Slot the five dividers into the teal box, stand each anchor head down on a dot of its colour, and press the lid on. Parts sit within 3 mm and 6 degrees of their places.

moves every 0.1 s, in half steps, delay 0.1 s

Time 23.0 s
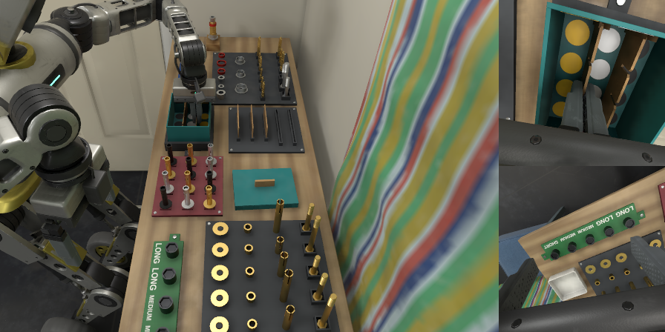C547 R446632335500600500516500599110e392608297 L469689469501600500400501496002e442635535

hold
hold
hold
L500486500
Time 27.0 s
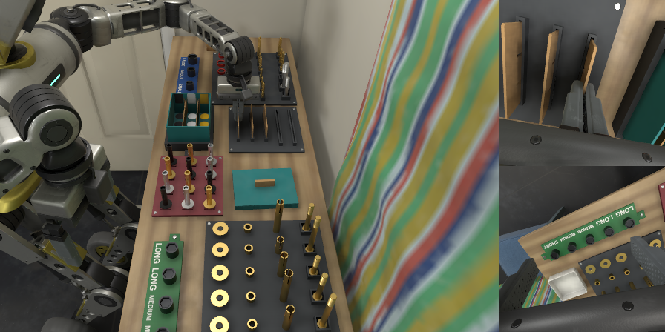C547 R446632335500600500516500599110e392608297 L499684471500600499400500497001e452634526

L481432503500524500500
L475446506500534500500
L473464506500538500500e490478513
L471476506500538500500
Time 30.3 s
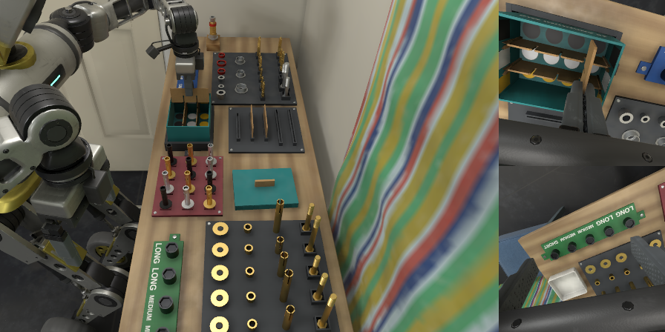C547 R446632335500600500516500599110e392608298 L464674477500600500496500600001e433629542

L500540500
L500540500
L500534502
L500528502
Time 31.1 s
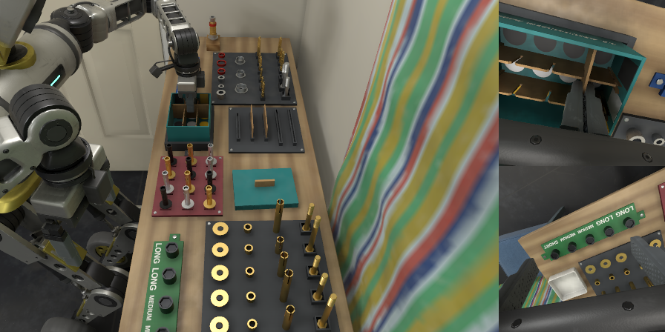C547 R446632335500600500516500599110e392608298 L464688478500600500496500600001e432632542

L500514500
L500508500
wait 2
L500506500500500500513
hold
L500504500
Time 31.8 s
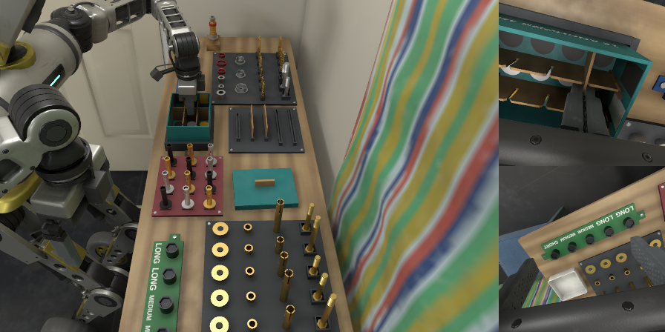C547 R446632335500600500516500599110e392608298 L464689478500600500496500600001e432633542

hold
hold
hold
hold
hold
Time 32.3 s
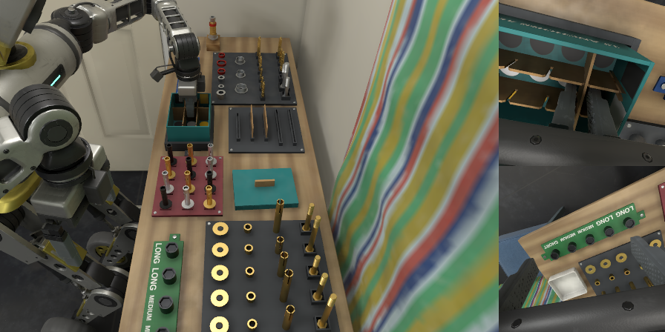C547 R446632335500600500516500599110e392608298 L464690478500600500496500600014e432633542

L500488500
L500466500
L502448498
L504440499500496500500
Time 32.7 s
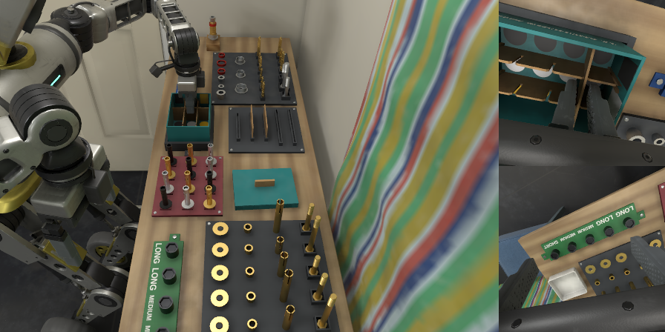C547 R446632335500600500516500599110e392608298 L464683477500600500496500600014e432631542

L512446498500488500500
L523464497500476500500
L533480495500468500504
L537490495500464500500
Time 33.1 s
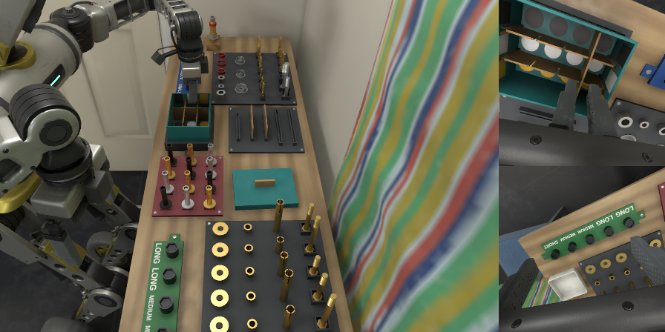C547 R446632335500600500516500599110e392608298 L469674477500600500479500598017e436629540

L537496495500462500500
L537498495500462500500
L537498495502464500503
L537498495502464500500
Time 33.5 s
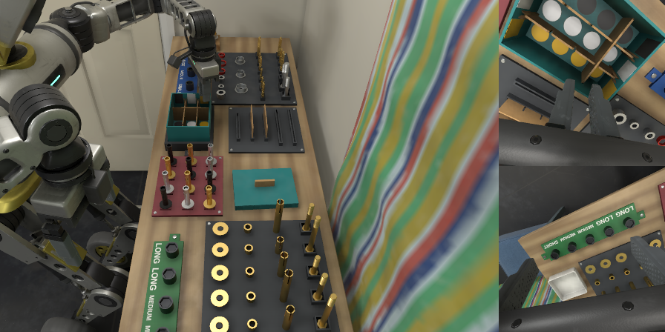C547 R446632335500600500516500599110e392608298 L477674476500600500453500588021e441630537

L537498495500464498500
L535498495500464498500
L535498495500462500504e518494485
L537498495500462500500e516492486
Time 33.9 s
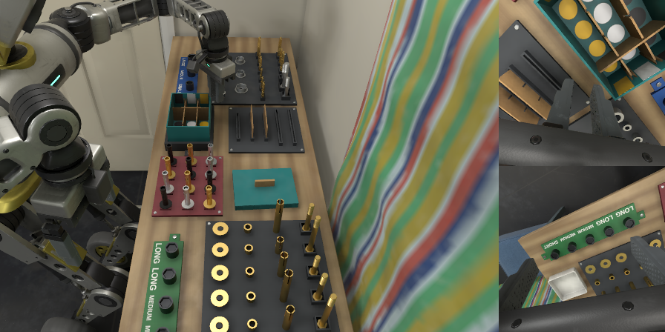C547 R446632335500600500516500599110e392608297 L485673475500600500429499571025e445629533

L537498493500464498500
L537500495500464498500
L535498495500464500504
L535496495500464500500
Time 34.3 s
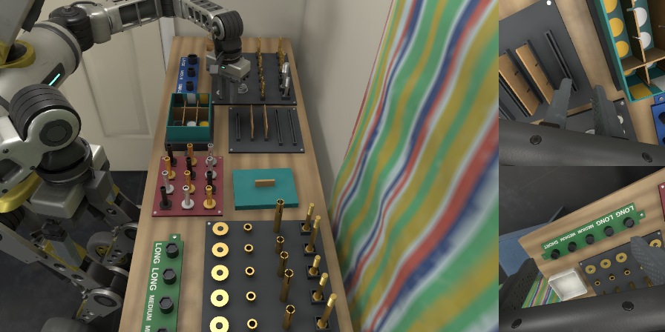C547 R446632335500600500516500599110e392607297 L493673474500600500412500548029e449629529

L537498495500464500500
L537498495500464498500
L537498495500464498504
L537496495500464500500
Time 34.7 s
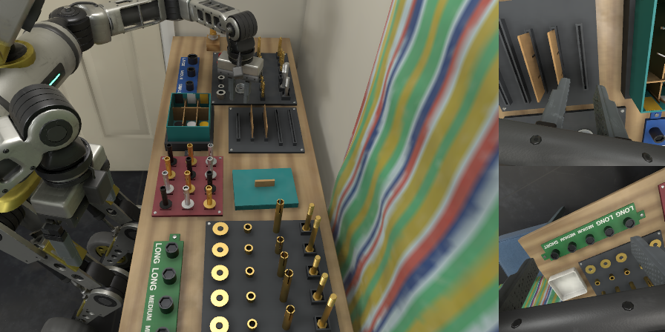C547 R446632335500600500516500599110e392607297 L501672473500600500402500522033e453629524

L535500495500464500500
L531508495500466498500
L525518496500476498500
L514528498500488500500
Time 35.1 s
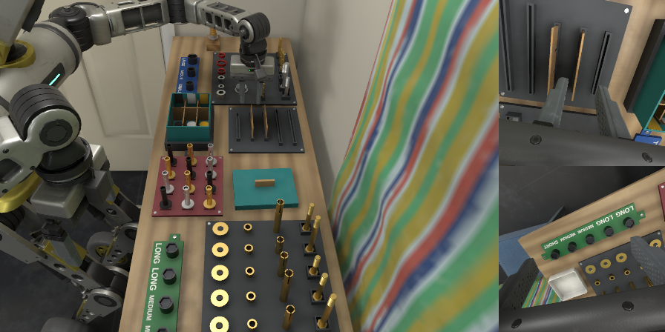C547 R446632335500600500516500599110e392607297 L508674471500600500400500498033e456630520

L504526501500496500500
L500514500
hold
hold
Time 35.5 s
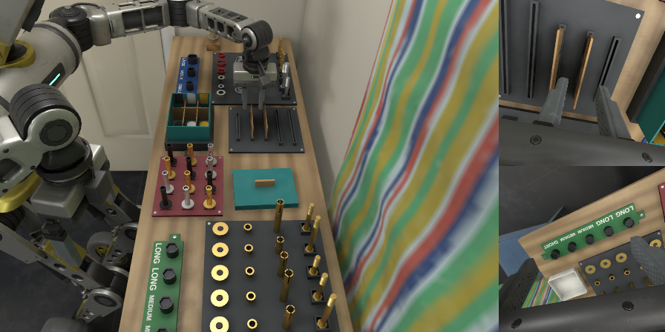C547 R446632335500600500516500599110e392607297 L509677471500600500400500496033e456631520

L500520502500500500497
L500538502500500500496
L500542500
L500536500
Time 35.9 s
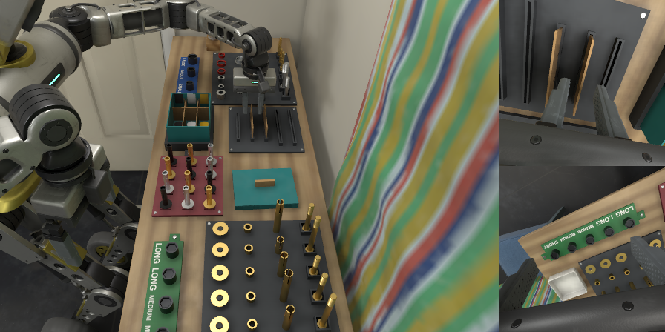C547 R446632335500600500516500599110e392607297 L509684471500600500400500496029e456633520

L500532500
L500528500
L500518500
hold
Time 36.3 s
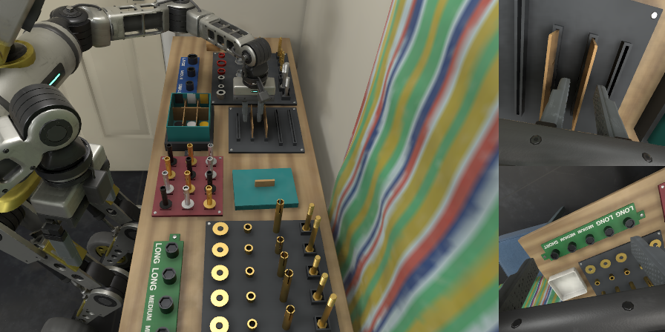C547 R446632335500600500516500599110e392607297 L509689471500600500400500496029e456636520

hold
L500498500498500500471
hold
hold
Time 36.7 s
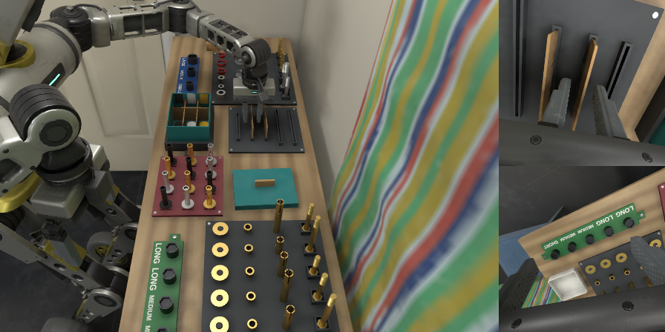C547 R446632335500600500516500599110e392607297 L509689472500600500400500496002e456636520

hold
hold
hold
L500480500
L498456500
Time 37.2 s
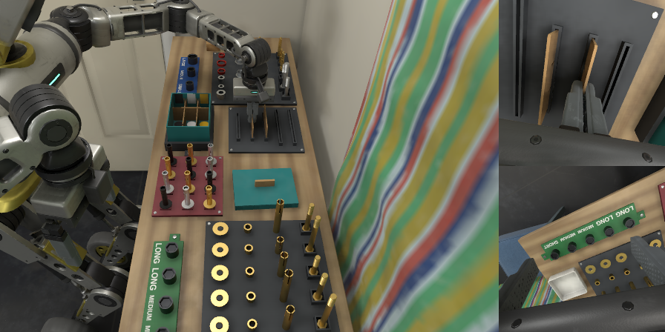C547 R446632335500600500516500599110e392607297 L509688472500600499400500496001e456635520

L490436499500510500500
L480432499502520500500
L472444498500528500500
L468462497500534500500
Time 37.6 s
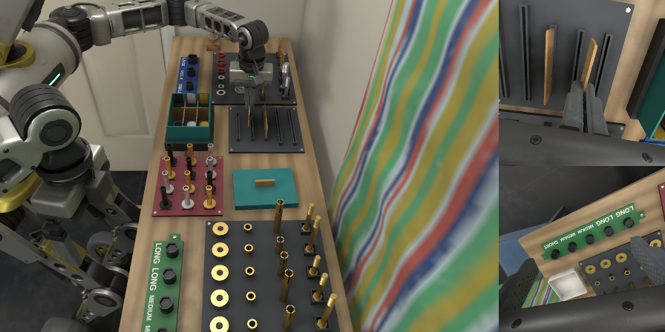C547 R446632335500600500516500599110e392607297 L505674471501600500400501510001e455630522

L466476497500536500500
L464484497500536502500
L466488497500534502500
L466490497500534500500
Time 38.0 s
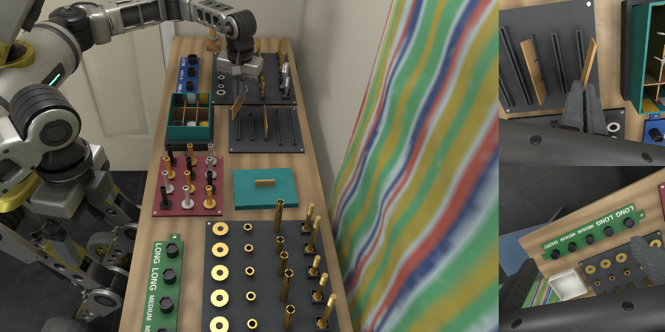C547 R446632335500600500516500599110e392607297 L497670471500600500407500536001e452629525

L466492499500536500500
L466492499500536500500e488492514
L466490497500534500500e488492514
L464490497500534502500e490494511
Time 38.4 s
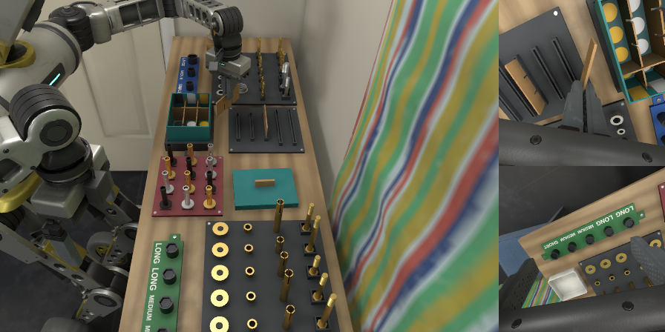C547 R446632335500600500516500599110e392608297 L490668470501600500420501560001e450628529

L464492497500534502500
L466490497500534500500
L466490497500536500500
L466492497500536500500
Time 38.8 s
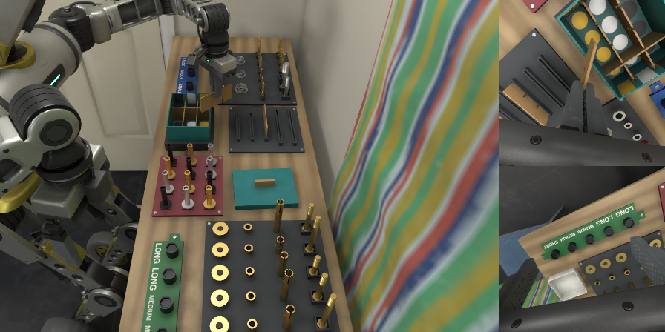C547 R446632335500600500516500599110e392608297 L482666469500600500439500579001e447627531

L466492499500534500500
L466490499500534502500
L466490497500536502500
L466492497500534500500
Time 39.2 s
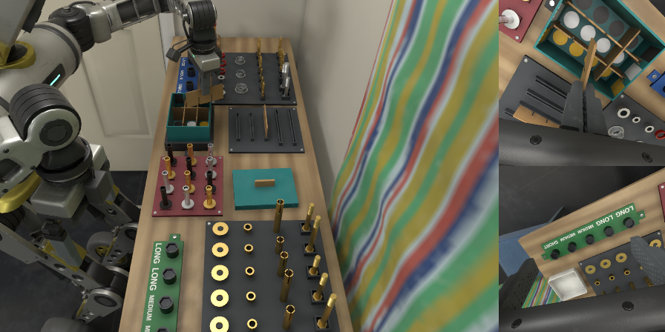C547 R446632335500600500516500599110e392608297 L474664469500600500463500593001e445627533

L466492497500534500500
L466492497500534500500
L468502497500532500500
L472516498500528502500
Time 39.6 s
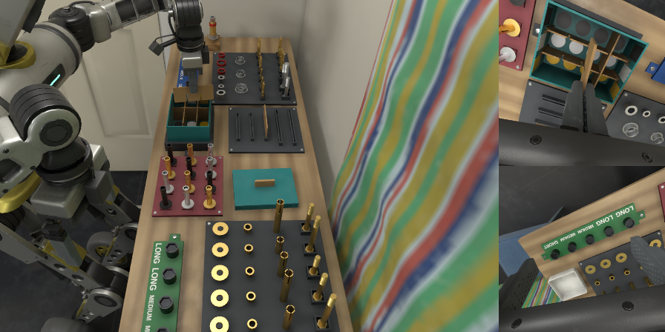C547 R446632335500600500516500599110e392608297 L467663468501600500488500599001e444627534

L484526500500518502500
L494528499
L498520500
L500508500
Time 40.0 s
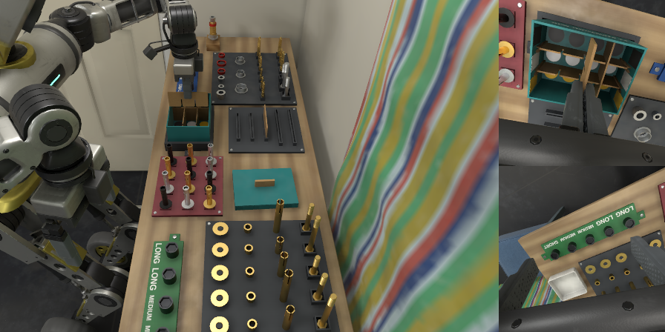C547 R446632335500600500516500599110e392608297 L464668468500600500496500600001e442629535

hold
hold
L502504500500500502500
L502508500499500504500
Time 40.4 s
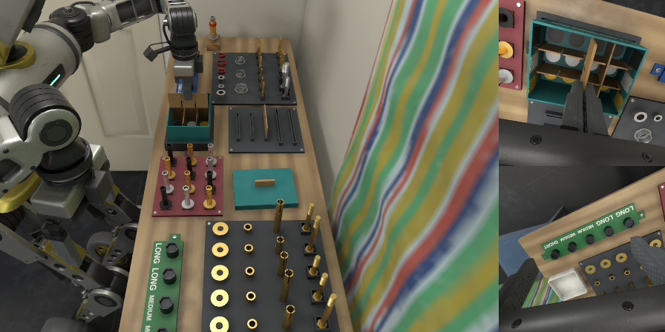C547 R446632335500600500516500599110e392608297 L465669468499600500496500600001e442629535

L502514500
L502518500
L500526502
L500536502e493506505
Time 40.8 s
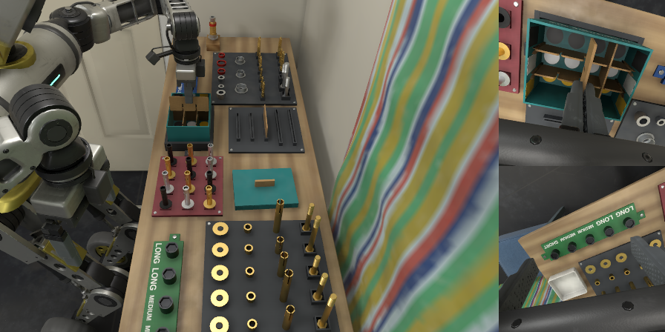C547 R446632335500600500516500599110e392608297 L465673468498600500496500600001e442630536

L500540500e495506503
L500540500
L500534500
L500528500
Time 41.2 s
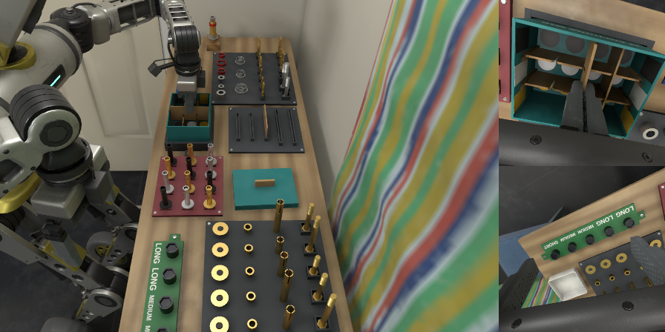C547 R446632335500600500516500599110e392608298 L465682469498600500496500600001e441632536

L500524500
L500524500
L500522500
L500520500
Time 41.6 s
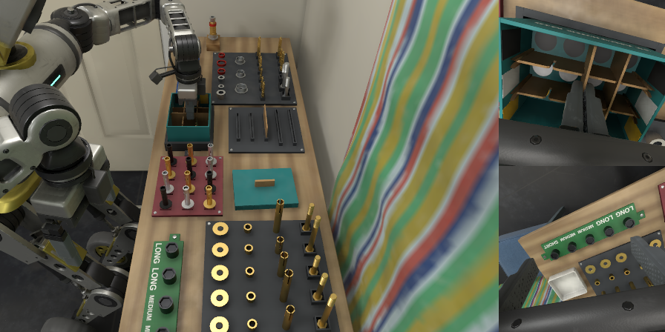C547 R446632335500600500516500599110e392608298 L465687469498600500496500600001e441634536

L500514500
L502510500
hold
hold
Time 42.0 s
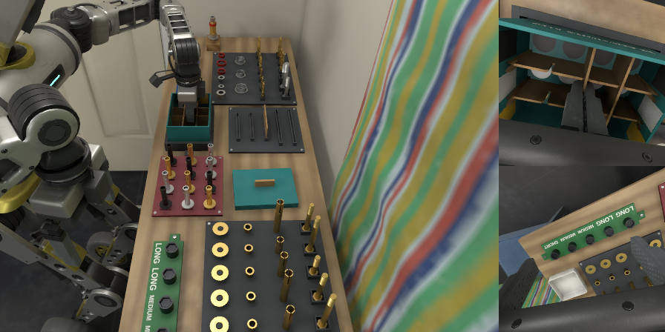C547 R445632335500600500516500599110e392608298 L465688468499600499496501600001e440635536

L502508500500500502513
hold
L500506500
hold
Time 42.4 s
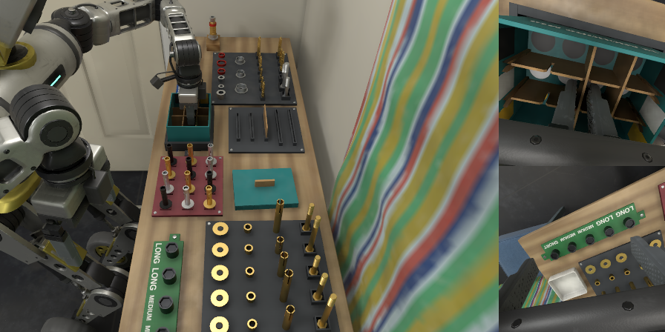C547 R446632335500600500516500599110e392608298 L465689468498600499496501600014e441635536

L498494500
L500476500
L502456500
L504444501500498500500
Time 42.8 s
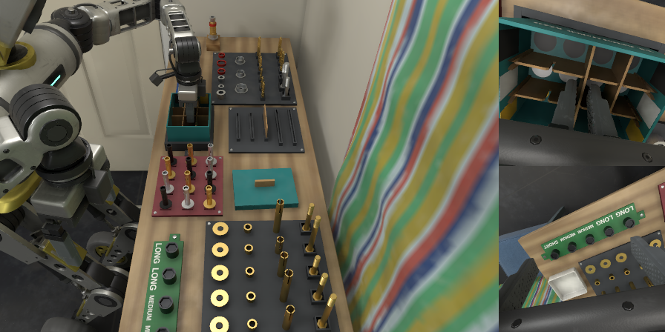C547 R446632335500600500516500599110e392608298 L465684468498600499496501600014e441633536

L508442501500492500503
L522456501500480500500
L536476501500470500503
L544490503502464500500
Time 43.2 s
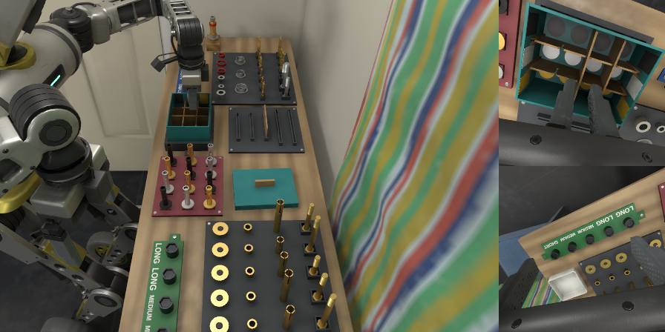C547 R446632335500600500516500599110e392608298 L470675469498600499482501598018e443631535

L546496503502462500500
L544498503500464500500
L544498503500464498503
L544498503500464498500
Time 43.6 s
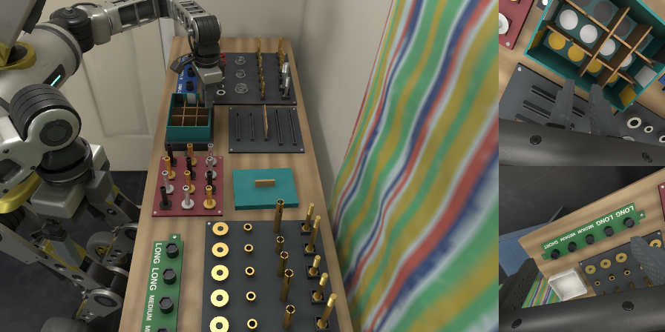C547 R446632335500600500516500599110e392608298 L480674469499600499455500589021e446631532

L544498503500464500500e514494486
L544498503500464500500e514494486
L544498505502464498504e514496486
L544498505502464498500e514496486
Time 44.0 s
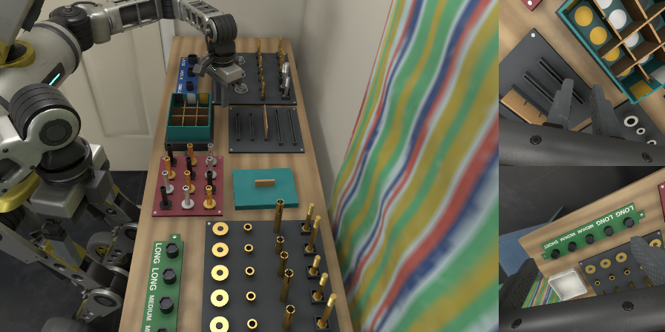C547 R446632335500600500516500599110e392607297 L489673470499600499432500573025e449630529

L544496503500462498500
L542496502500464498500
L542498502500464500504
L544498503500464500500
